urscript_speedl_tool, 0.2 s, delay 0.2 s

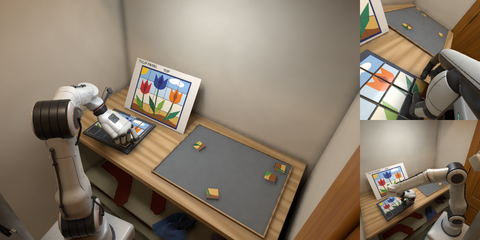R -231 821 850, 6 99 11, 88 0 -48, 25, tips 24 34 155, 24 96 157, 9 64 89, -14 61 79, -32 60 72. Base. Camera 858, 2 62 78, 100 -4 0

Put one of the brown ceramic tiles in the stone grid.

speedl(in_tool([0.002, 0.004, 0.011, 0.00, 0.00, 0.00]), a=5)
rq_move(237)
set_thumb([0.000, 0.000, 0.000])
set_index([0.000, 0.000, 0.000])
set_middle([0.000, 0.000, 0.000])
set_ring([0.000, 0.000, 0.000])
set_little([0.000, 0.000, 0.000])
set_base([0.000, 0.000, 0.00])
